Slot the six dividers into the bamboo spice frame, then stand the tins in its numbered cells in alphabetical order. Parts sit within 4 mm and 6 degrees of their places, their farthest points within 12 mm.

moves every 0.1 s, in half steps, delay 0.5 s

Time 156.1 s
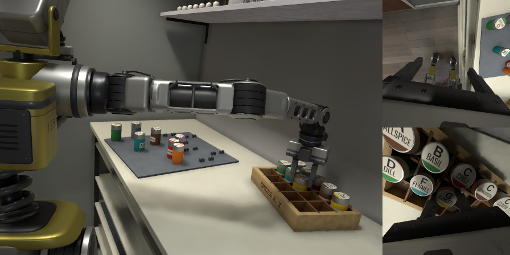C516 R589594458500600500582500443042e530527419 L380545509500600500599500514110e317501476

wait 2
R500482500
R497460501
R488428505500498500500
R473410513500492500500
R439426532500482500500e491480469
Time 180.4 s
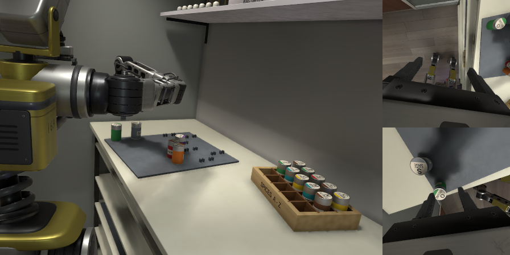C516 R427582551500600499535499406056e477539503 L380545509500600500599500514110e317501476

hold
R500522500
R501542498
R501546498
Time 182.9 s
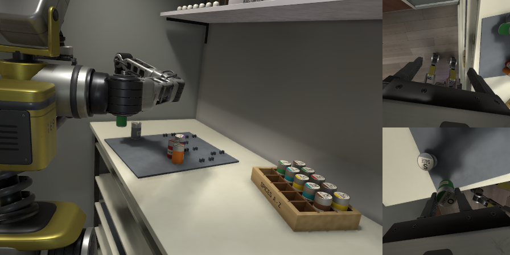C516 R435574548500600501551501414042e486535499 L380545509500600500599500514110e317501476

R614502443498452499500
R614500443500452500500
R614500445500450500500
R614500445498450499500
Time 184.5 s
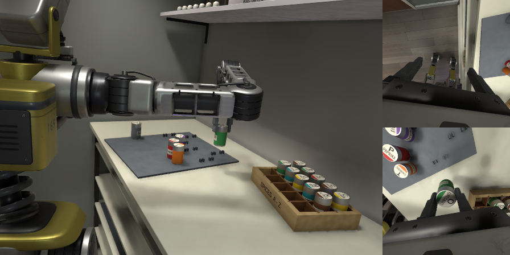C516 R535571500499600500591501542042e531530429 L380545509500600500599500514110e317501476

R570498468500468500500
R546498479501478498500
R526500488499488497500
R512500495498494499500
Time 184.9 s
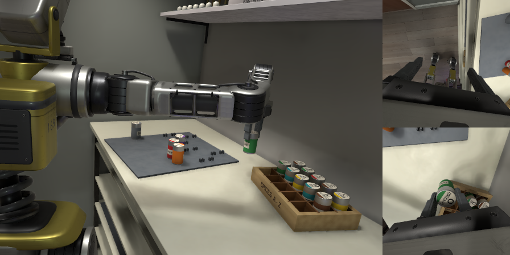C516 R557572489499600500573500568042e530530423 L380545509500600500599500514110e317501476

hold
hold
hold
R496518503
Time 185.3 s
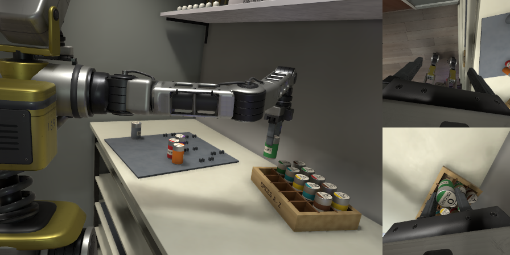C516 R571571482500600500558500582042e530529423 L380545509500600500599500514110e317501476

R495538502
R497554501
R499564502e500510496
R500562500
R500552500
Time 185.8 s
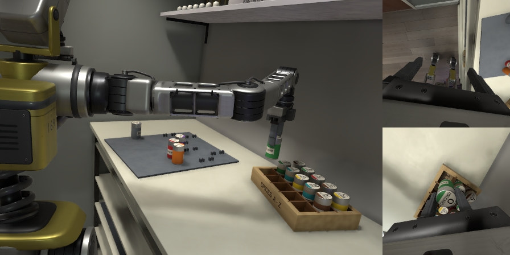C516 R571572482500600499557501582042e530529423 L380545509500600500599500514110e317501476

R498542499
R497532501
R500520500
R500512500
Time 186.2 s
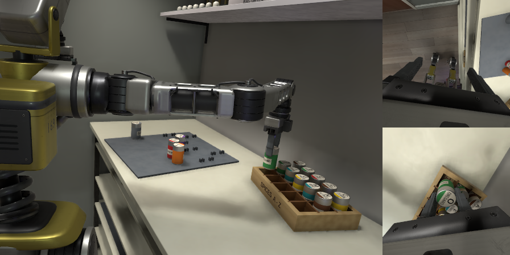C516 R570583482500600499557501582042e530530423 L380545509500600500599500514110e317501476

hold
hold
R500500500
hold
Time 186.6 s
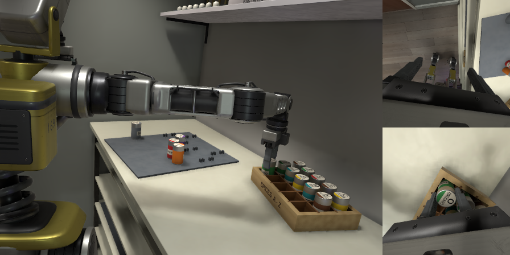C516 R570593482500600499557501582042e530530423 L380545509500600500599500514110e317501476

R500500500500500500514
hold
hold
hold
hold
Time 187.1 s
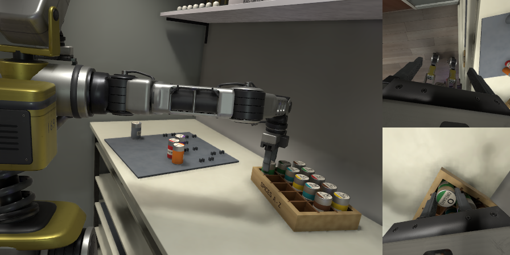C516 R570594482500600499557501582042e530530423 L380545509500600500599500514110e317501476

hold
R500486500
R498466499
R489440504500504500500
R474426512500508500500
R439444528500518500500e499502493
R407472543500528500500e499504497
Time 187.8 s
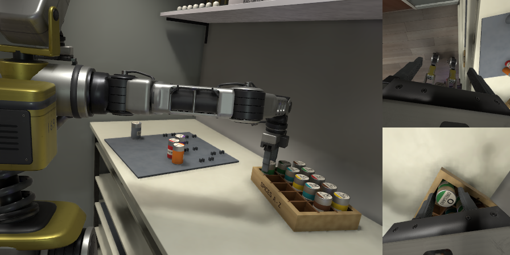C516 R570594482500600499557501582056e530530423 L380545509500600500599500514110e317501476

R391492548500532500500e502504510
R386500548500534500500
R387500551502534501500
R387500551501534503500
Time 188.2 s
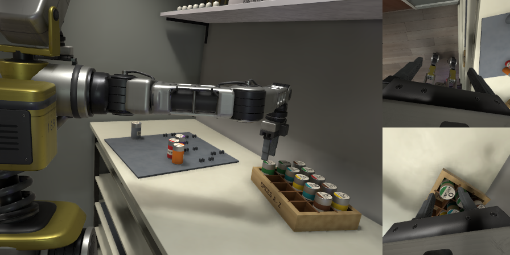C516 R566581484500600500561500580056e530529421 L380545509500600500599500514110e317501476

R387502551499534502500
R388504549500534500500
R388506549500534500500
R390508550499534502500
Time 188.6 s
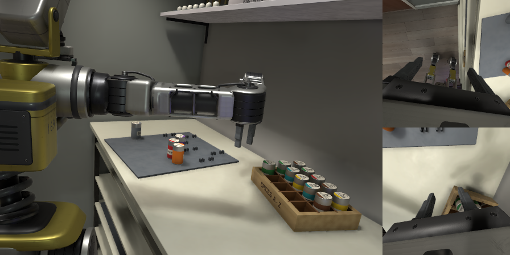C516 R542579495501600500578499563056e531530425 L380545509500600500599500514110e317501476

R394512547502534501500
R400516544502532501500
R417518537500526500500e484508568
R438518530500520500500e485504553
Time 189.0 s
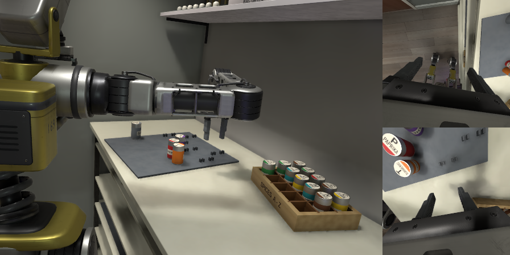C516 R520579505501600500590500544056e531531433 L380545509500600500599500514110e317501476

R462518519502512501500e489504530
R480516508501506503500e495504515
R492508503
R497502501500502500500
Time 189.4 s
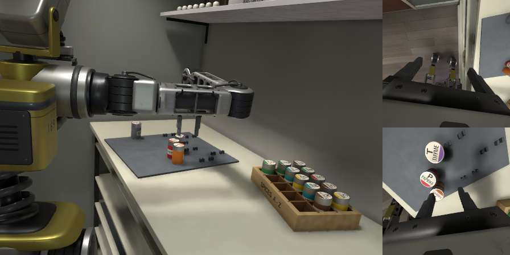C516 R497582515500600500598500521056e528534450 L380545509500600500599500514110e317501476

R500500500
hold
hold
hold
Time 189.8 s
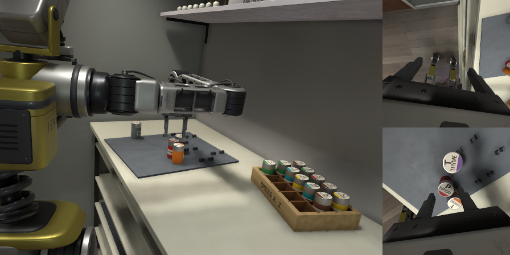C516 R487586520500600500599500511056e526535458 L380545509500600500599500514110e317501476

R502522501
R504542502
R502544501
R500534500
R500518500
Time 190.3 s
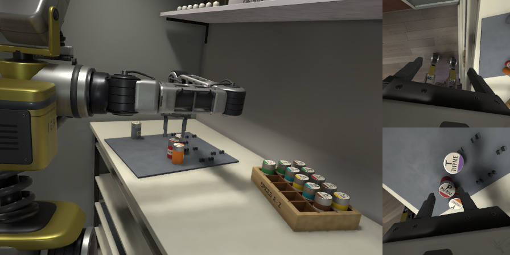C516 R487586520500600500600500510056e526535458 L380545509500600500599500514110e317501476

R500506500
hold
hold
R500500500500500500482
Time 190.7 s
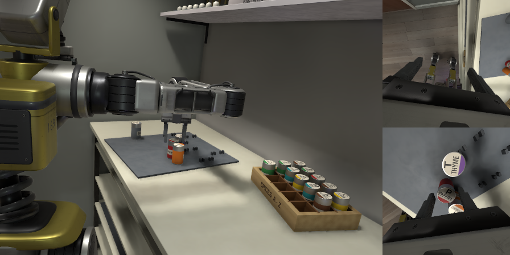C516 R487594520500600500600500510056e526536458 L380545509500600500599500514110e317501476

hold
hold
hold
R500496500500500500494
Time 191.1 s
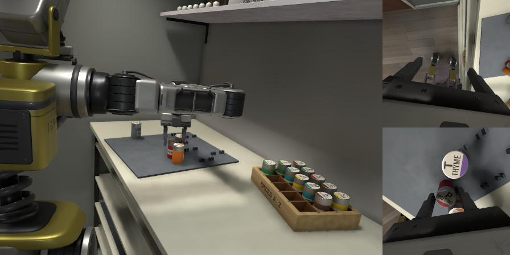C516 R487595520500600500600500510056e526537458 L380545509500600500599500514110e317501476

R500482500
R500460500
R500424500
R501394498
R510378494500502500500
R528382485500506500500
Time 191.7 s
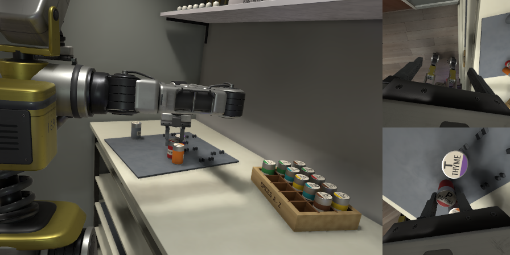C516 R487595520500600500600500510042e526536458 L380545509500600500599500514110e317501476

R563416464498514499500
R593456444498522499500
R609484434500526500500
R614496432500528500500
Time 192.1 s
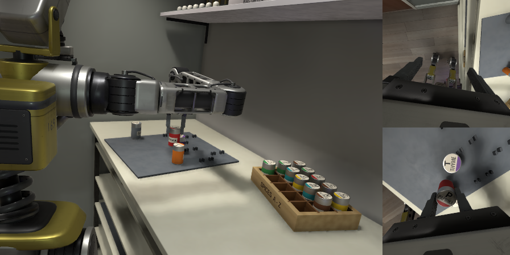C516 R487576519500600501600500510042e525533459 L380545509500600500599500514110e317501476

R616500433500528500500e512502408
R616500433500528500500
R614502432500526500500e497494420
R615504430498526499500e492468427
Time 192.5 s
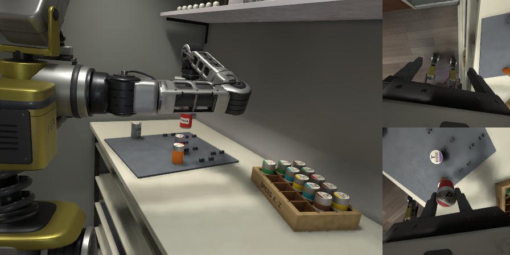C516 R503560510500600500600500497042e530531445 L380545509500600500599500514110e317501476

R614508432499528497500e487452431
R614510434501528498500e485446445
R613516436501526498500e486458462
R607522437501526498500e494484481
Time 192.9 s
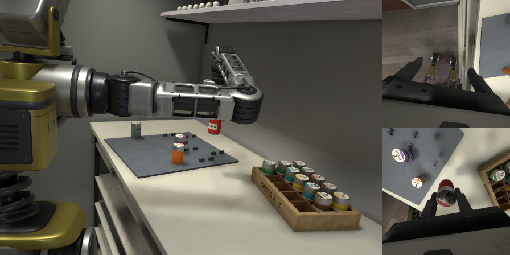C516 R528560495499600501597501476042e531531425 L380545509500600500599500514110e317501476

R589530448498522499500
R567534460498516499500
R538532477501508498500
R518524491501504498500
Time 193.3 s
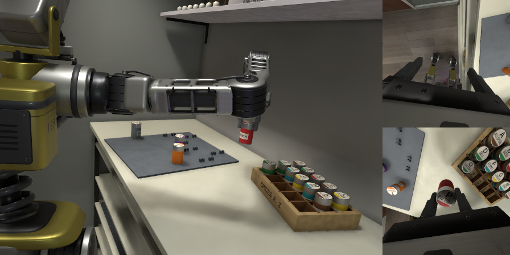C516 R554562480499600500590501456042e528521413 L380545509500600500599500514110e317501476

R505514498
hold
hold
hold
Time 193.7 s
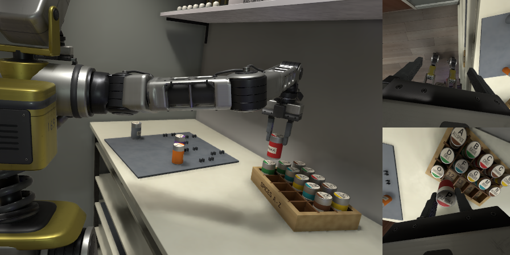C516 R572569470500600500583500444042e528521412 L380545509500600500599500514110e317501476

R500516500
R502538501499502502500
R502556501
R500564500
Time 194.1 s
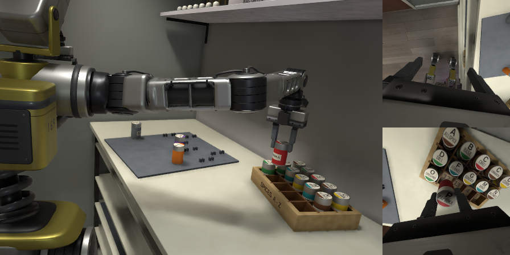C516 R573571469501600500582500443042e528521412 L380545509500600500599500514110e317501476

R499562502e501518498
R499552502
R500542500
R500532500
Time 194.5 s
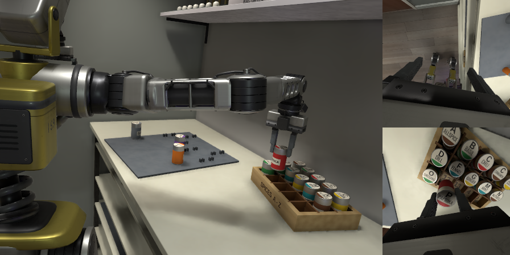C516 R573579469500600500582500442042e528523413 L380545509500600500599500514110e317501476

R500520500
R500512500
hold
hold
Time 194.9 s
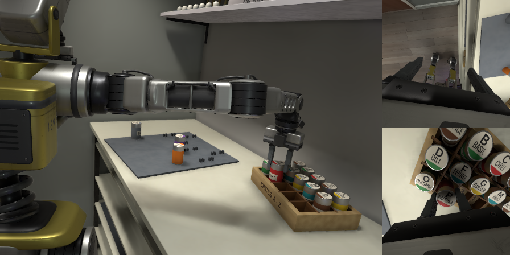C516 R573591469500600500582500442042e528525413 L380545509500600500599500514110e317501476

hold
R498500499500500500514
hold
R501500498
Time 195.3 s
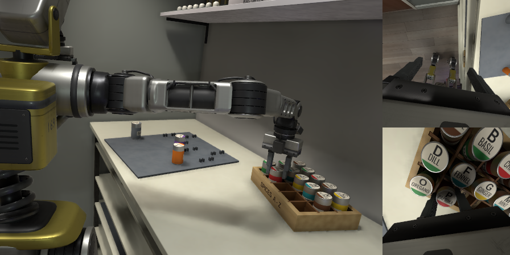C516 R573594469500600500582500442042e529526414 L380545509500600500599500514110e317501476

hold
hold
hold
R500484500
R499464502
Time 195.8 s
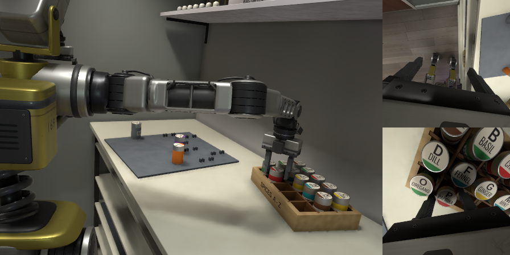C516 R573594469500600500582500442056e528526414 L380545509500600500599500514110e317501476

R492436507500498500500
R479418516500494500500
R446434540500482500500e498494499
R415462563500472500500
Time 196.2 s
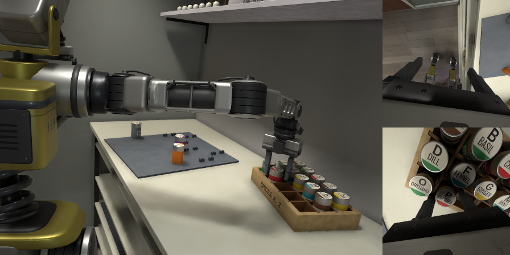C516 R573593469500600500582500442056e528525413 L380545509500600500599500514110e317501476

R402480576500468500500
R399488577500468500500
R396492578500468500500
R397496576499468502500
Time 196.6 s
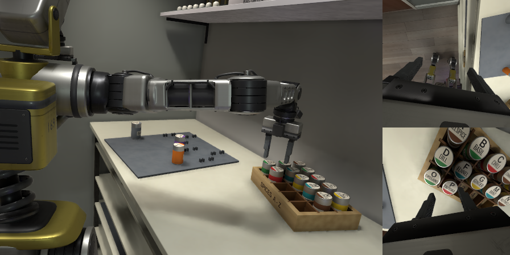C516 R567578473500600500585500448056e528523413 L380545509500600500599500514110e317501476

R399498577499468502500
R399500577500468500500
R399500577502468501500
R399500577501468503500
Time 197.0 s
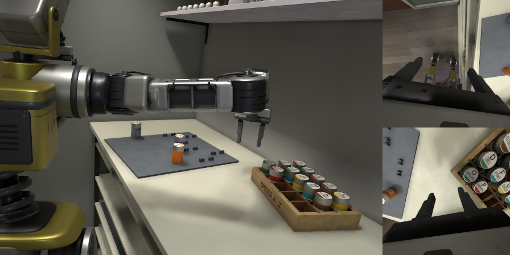C516 R545575490501600500595499470056e529524419 L380545509500600500599500514110e317501476

R399500577499468502500
R399502577500468500500
R399500577500468500500e469526603
R399500577500468500500
